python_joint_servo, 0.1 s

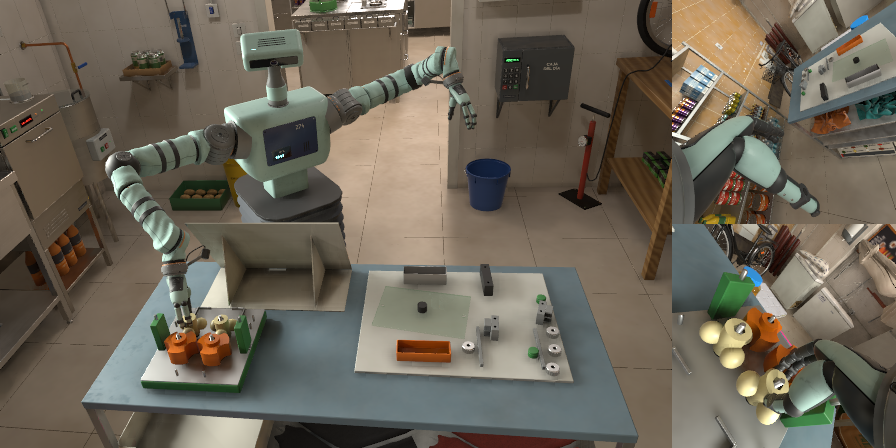R joints 59 95 -77 98 -130 46 -130, 487 -508 93, 1 1 -100, 92 -40 0, 28, tips 13 18 104, 20 59 105, 5 59 105. L joints -30 92 61 111 123 -95 46, 360 471 330, 0 0 -100, -100 0 0, 81, tips 13 10 103, 18 -89 104, 3 -89 105. Torso joints 302. Base. Camera 1639 -616 1003, -77 37 -53, 48 87 -9
right.servo_j([1.030, 1.664, -1.343, 1.715, -2.274, 0.798, -2.265])
right.gripper.move(0.028)
right.move_thumb(0.013, 0.018, 0.104)
right.move_index(0.020, 0.059, 0.105)
right.move_middle(0.005, 0.059, 0.105)
left.servo_j([-0.523, 1.607, 1.065, 1.942, 2.144, -1.649, 0.796])
left.gripper.move(0.081)
left.move_thumb(0.013, 0.010, 0.103)
left.move_index(0.018, -0.089, 0.104)
left.move_middle(0.003, -0.089, 0.105)
torso.move(0.302)
base.move(0.000, 0.000, 0.000)

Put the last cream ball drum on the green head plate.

right.servo_j([1.027, 1.660, -1.344, 1.713, -2.277, 0.796, -2.261])
right.gripper.move(0.014)
right.move_thumb(0.015, 0.042, 0.097)
right.move_index(0.018, 0.046, 0.102)
right.move_middle(0.005, 0.048, 0.101)
left.servo_j([-0.524, 1.606, 1.066, 1.942, 2.144, -1.650, 0.796])
